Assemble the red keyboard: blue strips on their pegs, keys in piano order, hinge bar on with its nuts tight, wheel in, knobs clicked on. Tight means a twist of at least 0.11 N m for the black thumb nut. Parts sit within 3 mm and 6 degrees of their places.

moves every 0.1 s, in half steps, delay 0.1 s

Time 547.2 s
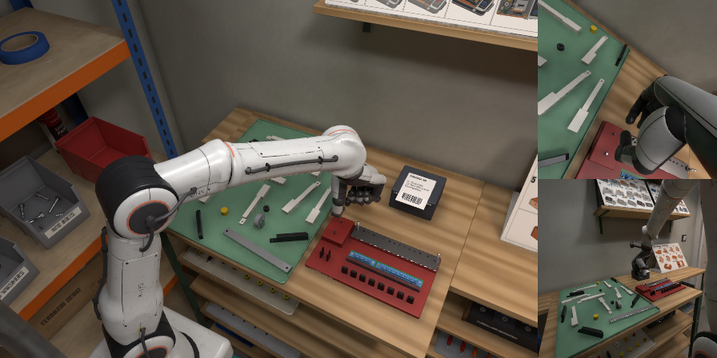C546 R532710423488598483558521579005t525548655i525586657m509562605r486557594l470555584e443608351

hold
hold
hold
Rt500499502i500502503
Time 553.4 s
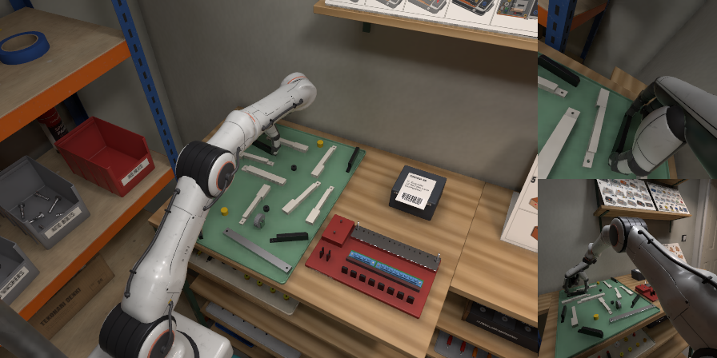C546 R477722508496600503426496567054t521514676i521616678m509561593r486558583l470558575e456643399

R506438487500502500500
R516422468500506500500
R531424446500514500500m500502498r500502499l500501499
R543446424500524502500
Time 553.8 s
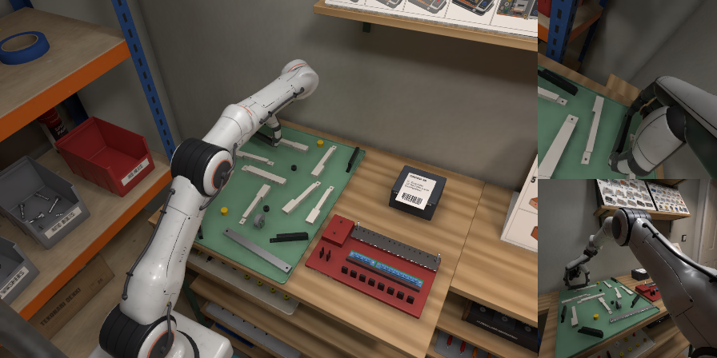C546 R481707501497600503429495571054t521514676i521616678m509563590r486559580l469559573e455634392

R551472411500530502500
R555484406498536500500t500510500r499502499
R554492404498538500500
R554496402498538500500
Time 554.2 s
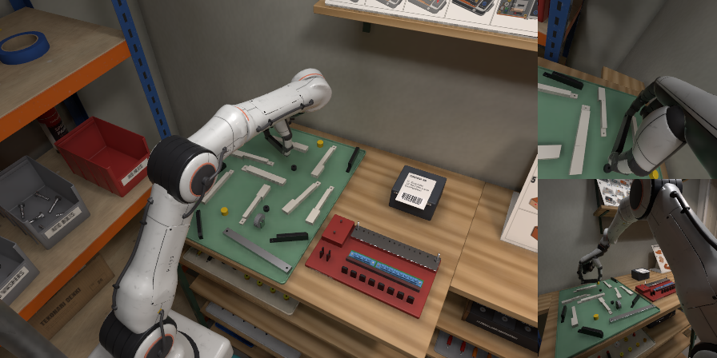C546 R492703482497600505451494587055t521514677i521616678m509564589r485561580l469560572e451619374

R554498404498538498500
R555498406498538498500
R554500404498538498500
R554498404498536500500
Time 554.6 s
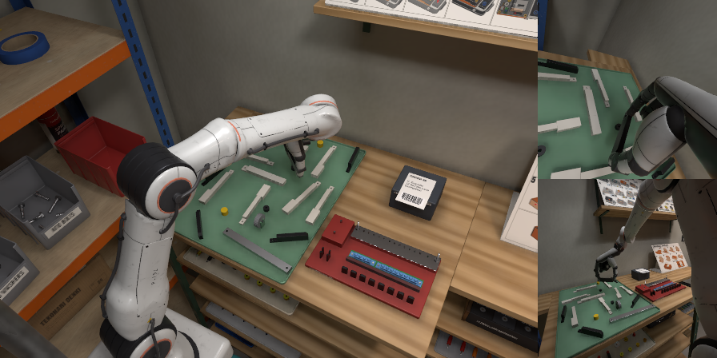C546 R505703460499600505479494598055t521514677i521616678m509564589r485561579l469560572e445611359

R554498404498536500500
R554498404498538498500
R554498404498538498500
R555498406498538498500
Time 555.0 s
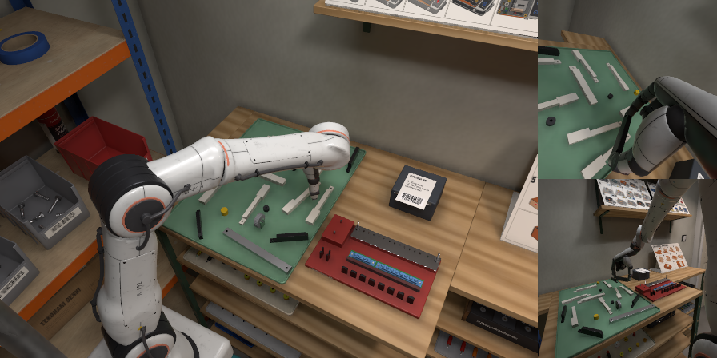C546 R517703439499600506508494600055t521514677i521616678m509564589r485561579l469560572e438607348

R557500406498538498500
R555498406496538499500
R554500404496538499500
R555502406498536498500
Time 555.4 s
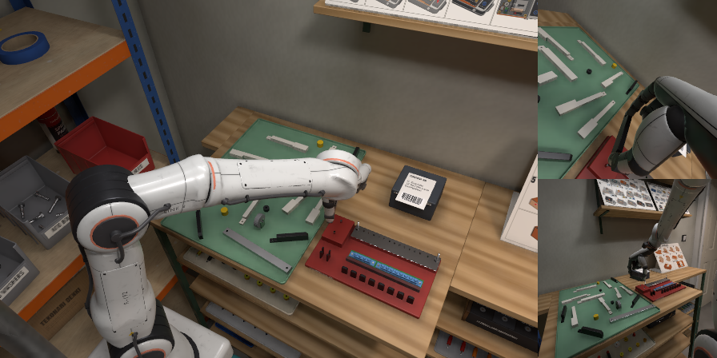C546 R529703419501600506537494593055t521514677i521616678m509564589r485561579l469560572e433605341

R555510410498530498500
R552520415496520499500
R538530435496512499500
R522536465
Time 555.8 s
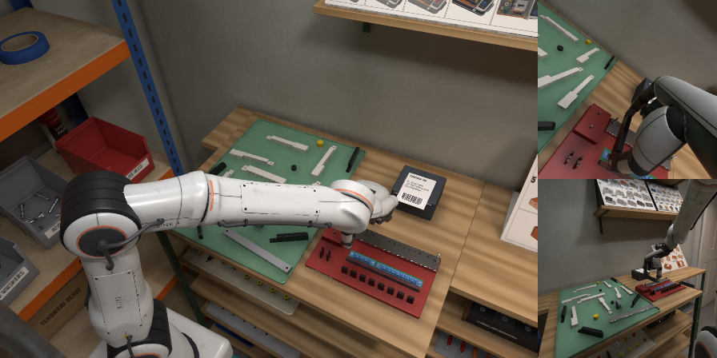C546 R540709400502600505553494585055t521514677i521616678m509564589r485561579l469560572e434605339

R508528487
R504514498
hold
hold
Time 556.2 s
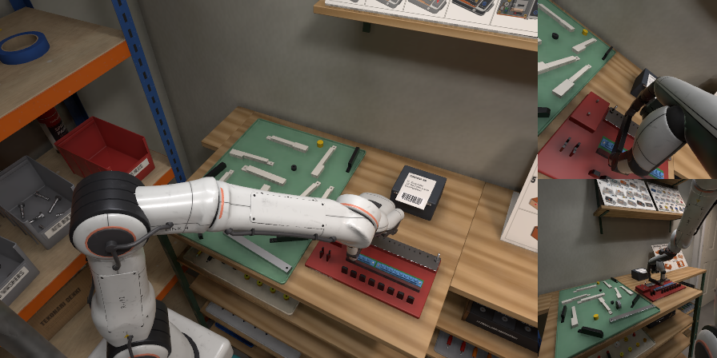C546 R541712399502600504552495585055t521514677i521616678m509564589r485561579l469560572e436605340

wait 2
R498498500
R498498502
hold
R498500500
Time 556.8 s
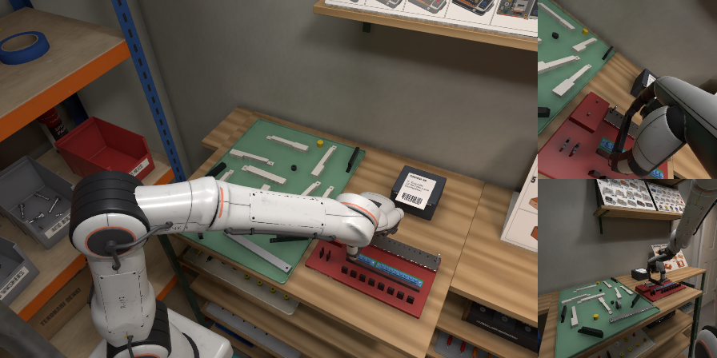C546 R541712399503600504552495585055t521514677i521616678m509564589r485561579l469560572e436605340

hold
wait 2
R498502500500500502500
R496506502
R496510502502502502500
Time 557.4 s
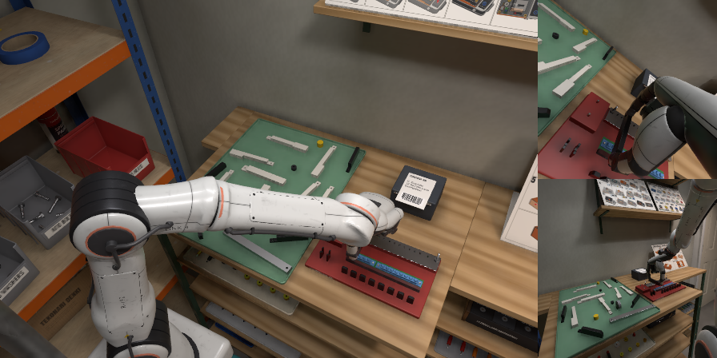C546 R541713399502600504552496585055t521514677i521616678m509564589r485561579l469560572e436605340

R498510500
R498510498
R498508500
R498508500
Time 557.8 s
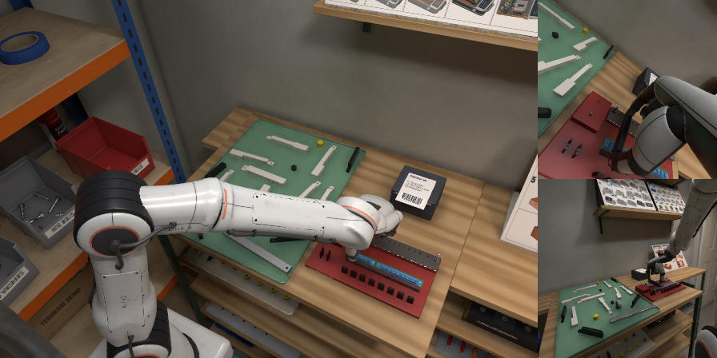C546 R540715400501600505553495585055t521514677i521616678m509564589r485561579l469560572e437606340

R500506500
R500506498
R498508500
R498508500
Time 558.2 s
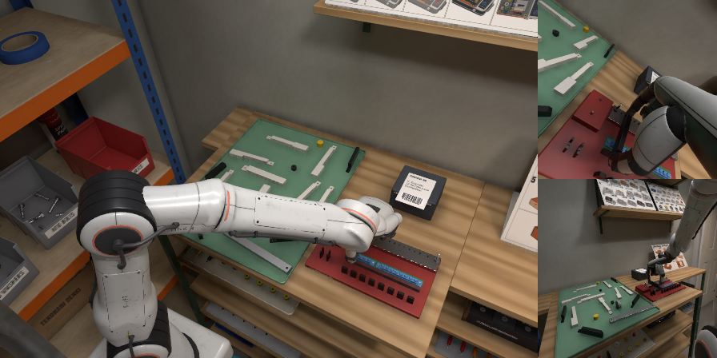C546 R540717400501600505553495585055t521514677i521616678m509564589r485561579l469560572e438606341

hold
hold
Rt500509500i502491500
R498498498t500504500i501496500
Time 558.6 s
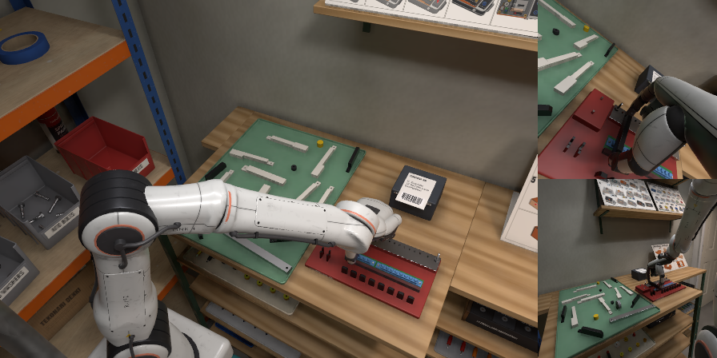C546 R540717400501600505553495585055t521514677i521616678m509564589r485561579l469560572e438606341

Rt500499500i499500500
R498496498i499501500
Rt500498500i500501500
R500492500t500497500i500502500
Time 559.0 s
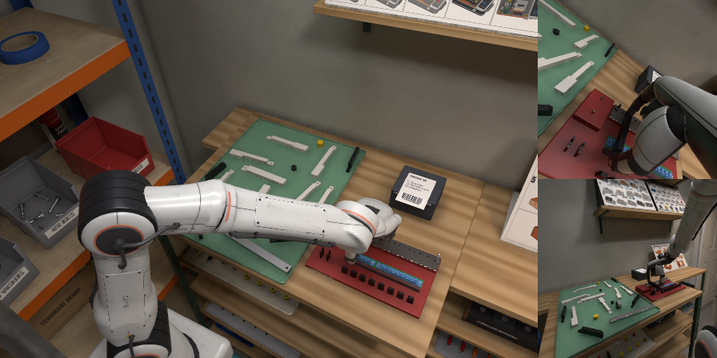C546 R540717400501600505553495585057t521513677i520618678m509564589r485561579l469560572e438606341

R500476500t500495500i500504500m500500501r500500501l500500501
R498458500t500495500i500507500m500499507r500500504l500500504
R498454498m500499508r501496508l501497507
R498462498m500500508r500498505l502496508
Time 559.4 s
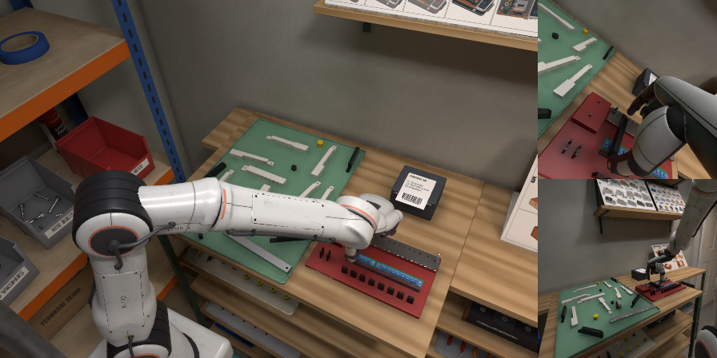C546 R540711400502600505553495585064t521508677i521624678m509564593r485561582l468559575e435605340

R500478500m500500508r500497508l501497506
Rm500499507r500499507l500500502
Rm500498506l500500503
hold
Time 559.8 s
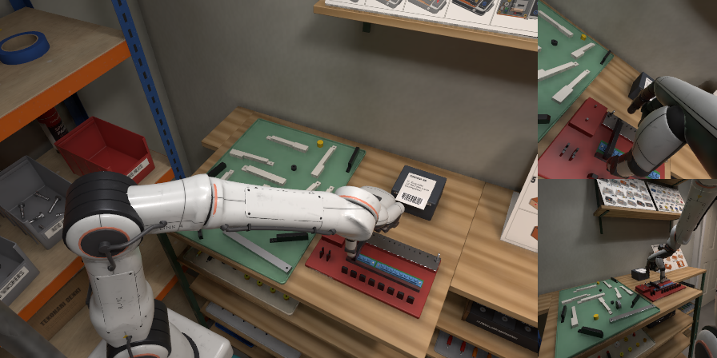C546 R540707400501600505553495585066t521507677i521626678m509562604r486557593l469556582e434605339

R498496502t500497500i500503500r500500501
R496488515t500492500i500508500m500500501l501500501
R492480533t500486500i500514500
R486482562t501487500i501515499l501500501
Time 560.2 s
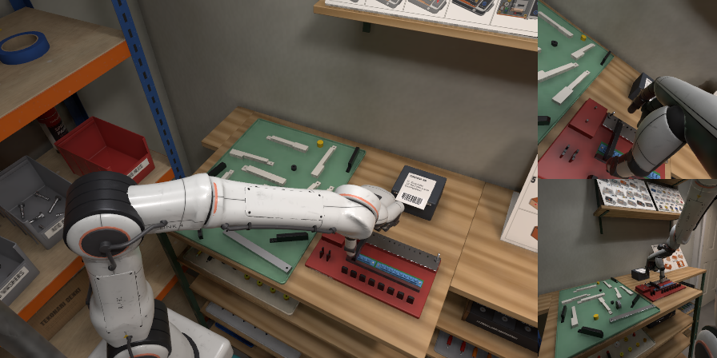C546 R540706402501600505553495585073t521502677i521631678m509562605r486557594l470556584e434605340

R483488587498500500500t501486499i501513499
R480494597i501508499
R481496601i500504499
R479498601500498500500
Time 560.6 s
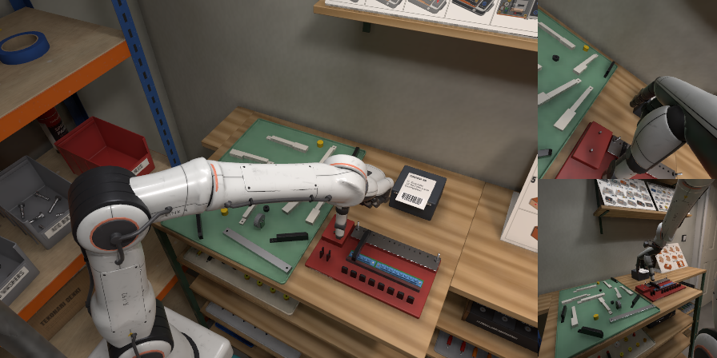C546 R536703424501600503553497585098t522485675i522648677m509562606r486557594l470556584e436606344

R479498601
R481498601
R479498601
R479500601
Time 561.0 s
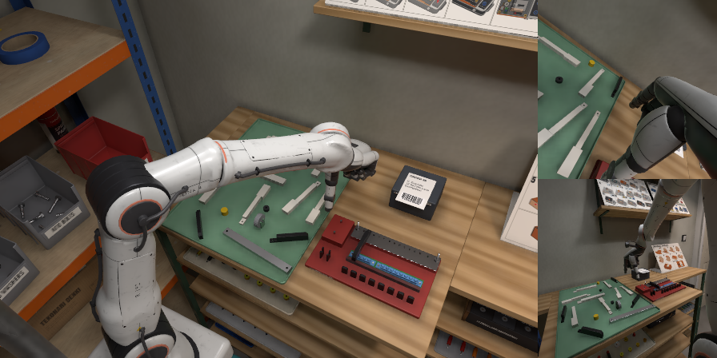C546 R532703444500600502552498585096t522485675i522643678m509562606r486557594l470556584e441608353

R480500599500500498500
R480502599
R481506601502500500500
R480520595
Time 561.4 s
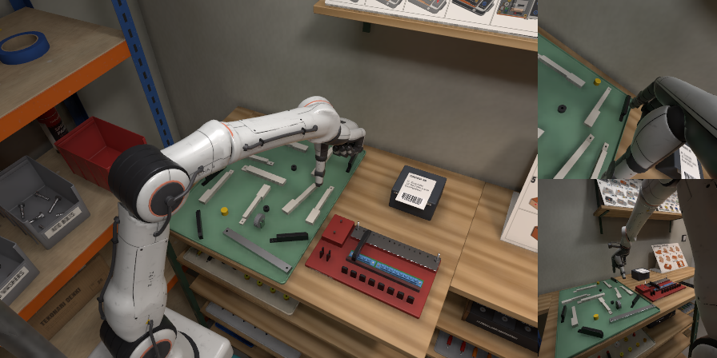C546 R528704469500600501552499585096t522485675i522643678m509562606r486557594l470556584e446613364

R481534589
R486554566
R491568543502500500500
R496560519
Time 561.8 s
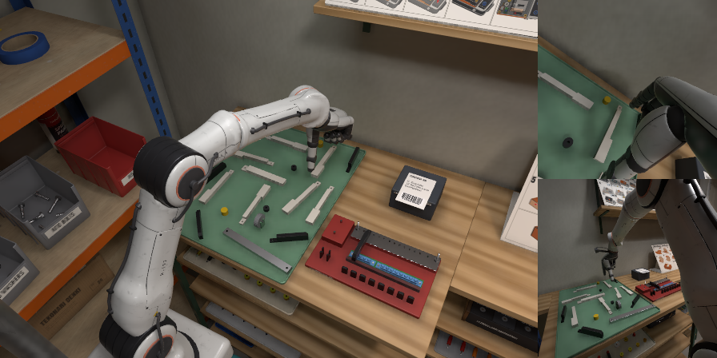C546 R525714484500600500552500585096t522485675i522643678m509562606r486557594l470556584e451620375

R501540504
R499520496
hold
hold
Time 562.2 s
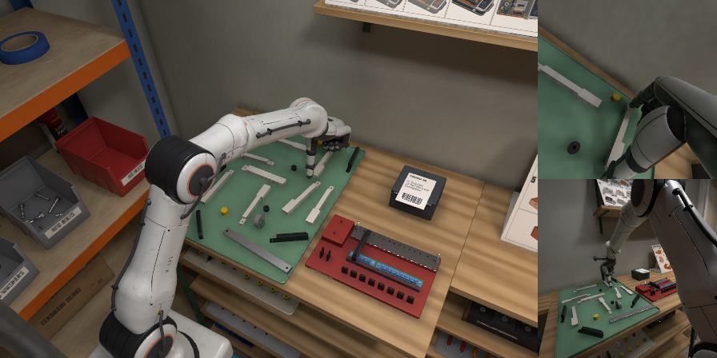C546 R524722485500600501552499585096t522485675i522643678m509562606r486557594l470556584e451621377

hold
hold
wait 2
R501498496
hold
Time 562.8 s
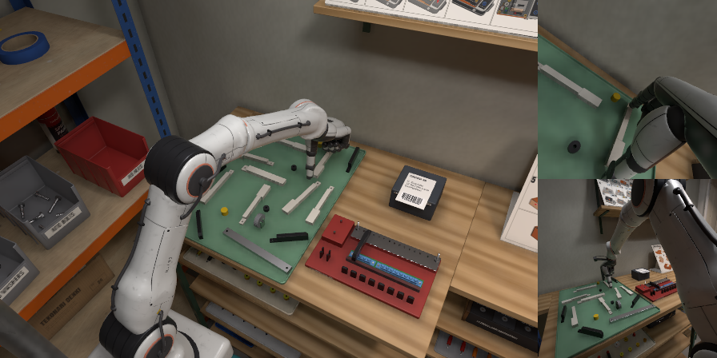C546 R524722485500600501552499585096t522485675i522643678m509562606r486557594l470556584e452621377

R500498498
hold
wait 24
R500510502500500498500
R502518504
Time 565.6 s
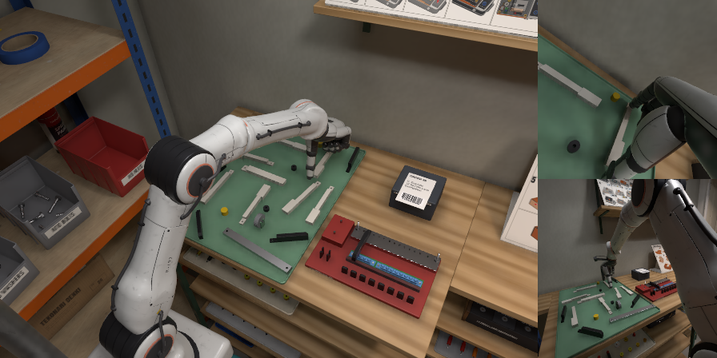C546 R525722485501600501552498585096t522485675i522643678m509562606r486557594l470556584e452621377

R500514502
Ri500505499
hold
Ri500505498
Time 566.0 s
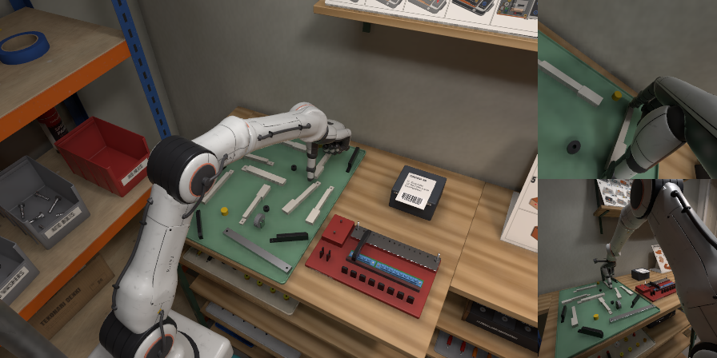C546 R525724486501600501552498585098t522485675i521646677m509562606r486557594l470556584e452622378

Ri500501500
hold
hold
hold
